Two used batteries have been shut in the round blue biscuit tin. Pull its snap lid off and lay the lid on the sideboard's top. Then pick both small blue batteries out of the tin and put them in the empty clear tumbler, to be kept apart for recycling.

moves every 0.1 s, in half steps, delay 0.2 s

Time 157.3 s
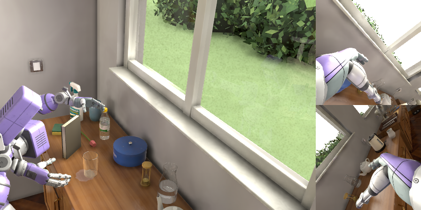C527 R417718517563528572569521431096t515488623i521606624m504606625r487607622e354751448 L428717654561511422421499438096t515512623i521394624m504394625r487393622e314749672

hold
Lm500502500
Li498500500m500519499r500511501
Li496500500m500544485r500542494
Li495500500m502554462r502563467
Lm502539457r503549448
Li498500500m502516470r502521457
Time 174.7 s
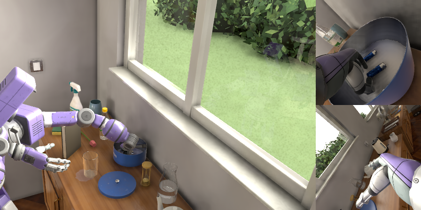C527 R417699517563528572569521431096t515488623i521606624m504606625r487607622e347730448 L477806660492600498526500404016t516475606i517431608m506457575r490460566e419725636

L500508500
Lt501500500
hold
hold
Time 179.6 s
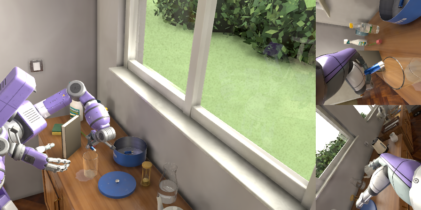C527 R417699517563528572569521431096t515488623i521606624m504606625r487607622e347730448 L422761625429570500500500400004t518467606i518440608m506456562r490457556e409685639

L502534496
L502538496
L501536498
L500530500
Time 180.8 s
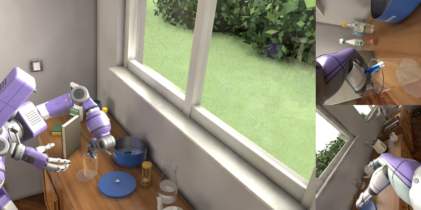C527 R417699517563528572569521431096t515488623i521606624m504606625r487607622e347730448 L423773624429571500500500400004t518467606i518440608m506456562r490457556e413690636

Lt500501500i500499500
Lt500501500i500499500
Lt500502500i500498499
Lt500503501i500498500
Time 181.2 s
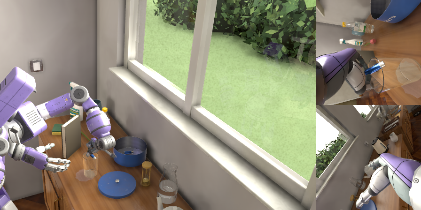C527 R417699517563528572569521431096t515488623i521606624m504606625r487607622e347730448 L423773624429571500500500400006t518468607i518438608m506456562r490457556e413690636

Lt499506501i499494500m500501504r500501503
Lm500501506r500502506
Lt500502499m500499507r500502506
Lm500500506r500501506
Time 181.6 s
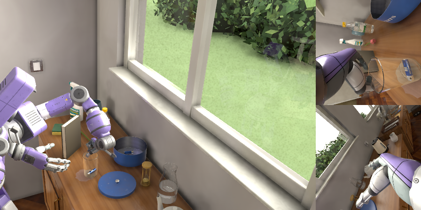C527 R417699517563528572569521431096t515488623i521606624m504606625r487607622e347730448 L423773624429571500500500400014t517474607i517433608m506457566r490459559e413690636

L500498500t500500499m500500505
L500486500502498496500m500501504r500500503
L501474503501498492500m500500502
L508470512504496486500
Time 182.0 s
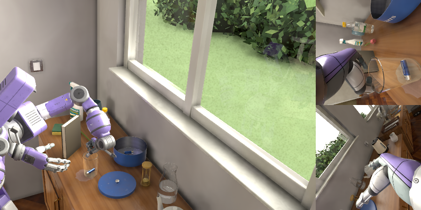C527 R417699517563528572569521431096t515488623i521606624m504606625r487607622e347730448 L423772624430572500500501400015t517474606i517432608m506457573r490460565e413690636

L520472524505496483500
L540486540506494476500
L554500557507494473500
L561508567508492471500
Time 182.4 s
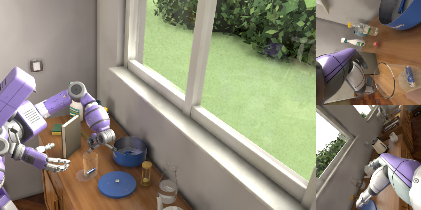C527 R417699517563528572569521431096t515488623i521606624m504606625r487607622e347730448 L428767629440580500504503400015t517474606i517432608m506457574r490460566e409686640

L563508567508492471500
L567508569509494469500
L565510568509494467500
L566510571509492467500
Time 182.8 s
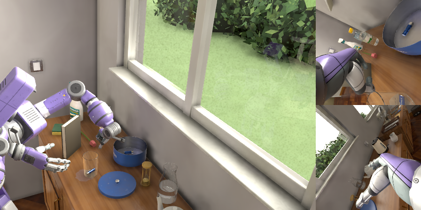C527 R417699517563528572569521431096t515488623i521606624m504606625r487607622e347730448 L441769643458591502510507401015t517474606i517432608m506457574r490460566e407687644

L566510571509492467500
L565510568509494467500
L564510565509494469500
L560510564508494471500
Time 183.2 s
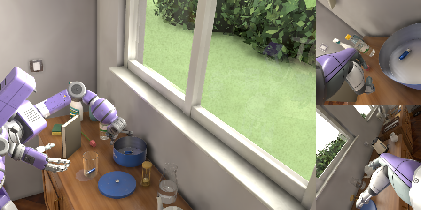C527 R417699517563528572569521431096t515488623i521606624m504606625r487607622e347730448 L456772658480598506518510402015t517474606i517432608m506457574r490460566e407691647

L555510560507494473500
L548516550508494475500
L541522541507496479500
L530532528504498486500
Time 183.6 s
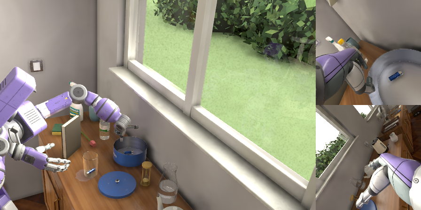C527 R417699517563528572569521431096t515488623i521606624m504606625r487607622e347730448 L469774671499599510525511404015t517474606i517432608m506457574r490460566e408695648

L515540515501498492500
L506540507
L502532501
L501518498
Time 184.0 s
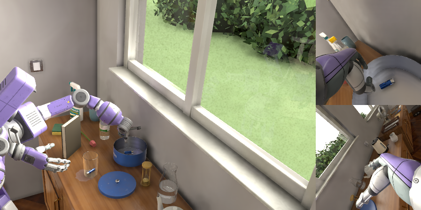C527 R417699517563528572569521431096t515488623i521606624m504606625r487607622e347730448 L473781675505599512527511404015t517474606i517432608m506457574r490460566e411701646

hold
L500500500
hold
L500502500
L500512500
L500524500
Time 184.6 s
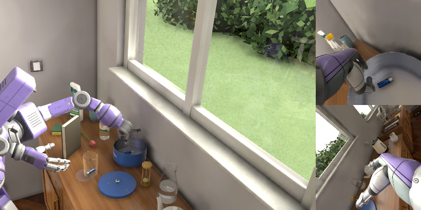C527 R417699517563528572569521431096t515488623i521606624m504606625r487607622e347730448 L473784675505599512527510404015t517474606i517432608m506457574r490460566e412702646

L500536500
L502546501
L502554501
L500556500
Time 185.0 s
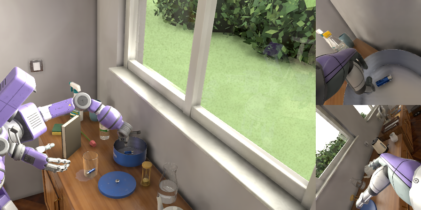C527 R417699517563528572569521431096t515488623i521606624m504606625r487607622e347730448 L473790675505599512527511404015t517474606i517432608m506457574r490460566e414706644

L500552500
L500546500
L500536500
L500530500
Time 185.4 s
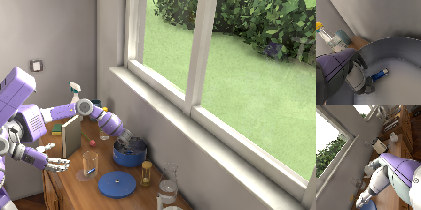C527 R417699517563528572569521431096t515488623i521606624m504606625r487607622e347730448 L473801675505599512527511404015t517474606i517432608m506457574r490460566e416714642

L500524500
L500518500
hold
L500506500500502500500
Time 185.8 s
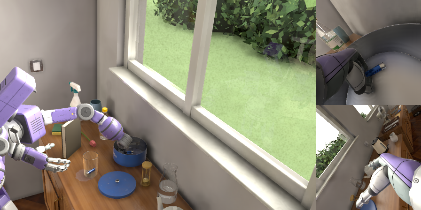C527 R417699517563528572569521431096t515488623i521606624m504606625r487607622e347730448 L473807675505599512527510404014t517474606i517432608m506457574r490460566e417717640

L499506502t501501502
L499506502
Lt501499502i500503500
L499504502t501496501i501505500
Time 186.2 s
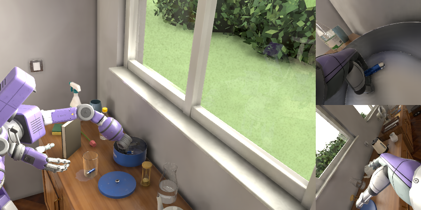C527 R417699517563528572569521431096t515488623i521606624m504606625r487607622e347730448 L473807675506599512526510404014t517473605i517432608m506457574r490460566e417717640

L499502502
Li501505500
Lt500498501i500505500
Lt500498501i500505500
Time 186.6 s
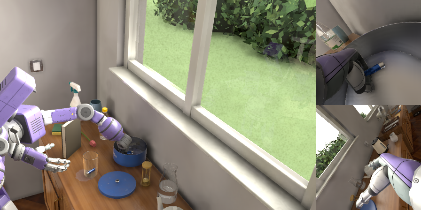C527 R417699517563528572569521431096t515488623i521606624m504606625r487607622e347730448 L474807675506599512526510404008t517470606i518437608m506457574r490460566e417717640

Lt500501500i500501499
Lt500499499i500502498m500500499r500500499
Lt500497498i501504497m500500497r500500497
Lt500496499i501505498
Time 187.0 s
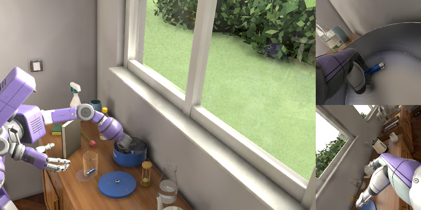C527 R417699517563528572569521431096t515488623i521606624m504606625r487607622e347730448 L473807675506599512526510404006t518469606i518440607m506456574r490460566e417717640

Lt500495499i501506498m500500497r500500497
Li501507498m500500497r500500497
Lm500500497
Lm500500497r500500497
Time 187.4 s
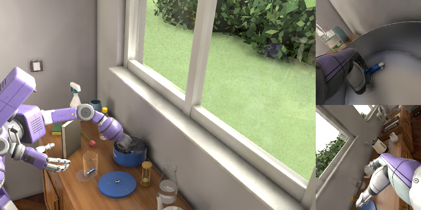C527 R417699517563528572569521431096t515488623i521606624m504606625r487607622e347730448 L473807675506599512526510404004t518467606i518440608m507456570r490460562e417717640

L500500500
L500488500m500500497r500499497
L500474500
L500454500m500500497r500499498
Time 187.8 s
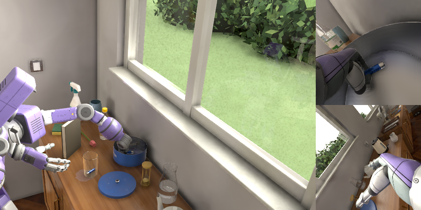C527 R417699517563528572569521431096t515488623i521606624m504606625r487607622e347730448 L473806675505599512526510404004t518467606i518440608m507456566r490459558e417716641

L498440499
L494424493500500506500
L488414486498502510500m500499499r500499499
L486408481497502512500
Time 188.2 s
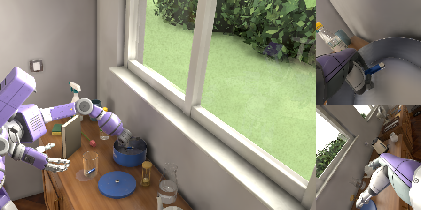C527 R417699517563528572569521431096t515488623i521606624m504606625r487607622e347730448 L473794674504599512526511404004t517467606i518440608m507456563r490458557e414708644

L482406480496502514500
L478406474496504516500
L474408468496504520500
L464422457494504524500
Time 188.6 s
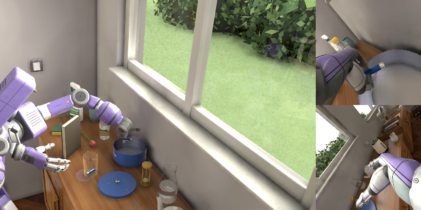C527 R417699517563528572569521431096t515488623i521606624m504606625r487607622e347730448 L469774670495599509523510403005t517467606i518440608m507455563r490457556e409696648

L456438445494506526500
L446460432492506529500
L441480428491506531500
L440494425491506531500
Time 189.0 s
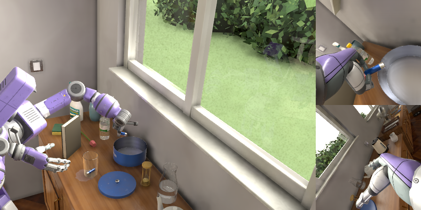C527 R417699517563528572569521431096t515488623i521606624m504606625r487607622e347730448 L459760658478597506517510402005t517467606i518440608m507455563r490457556e405688647

L438504425491506531500
L438508425493506532500
L437506422491506533500
L439506427491506531500
